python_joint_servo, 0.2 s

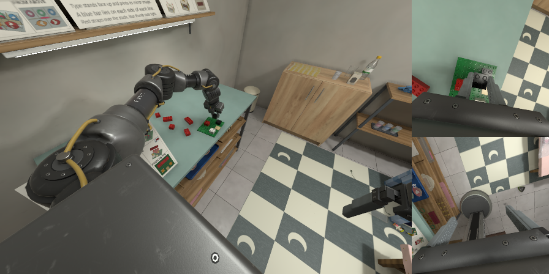R joints 126 30 -87 138 -79 36 -158, 349 -155 352, 0 0 -100, 0 -100 0, 110. L joints 88 41 -105 61 -57 -6 -57, 698 475 84, 36 7 -93, 21 -98 1, 30. Torso joints 745. Base. Head 40 47. Camera 112 74 641, 52 43 -74, 64 -77 1
right.servo_j([2.204, 0.531, -1.512, 2.408, -1.372, 0.634, -2.750])
right.gripper.move(0.110)
left.servo_j([1.543, 0.722, -1.841, 1.067, -0.991, -0.097, -0.996])
left.gripper.move(0.030)
torso.move(0.745)
base.move(0.000, 0.000, 0.000)
head.move(0.698, 0.819)

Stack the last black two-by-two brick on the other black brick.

right.servo_j([2.204, 0.530, -1.510, 2.408, -1.371, 0.635, -2.746])
left.servo_j([1.507, 0.648, -1.850, 0.972, -0.952, -0.082, -1.026])
left.gripper.move(0.000)
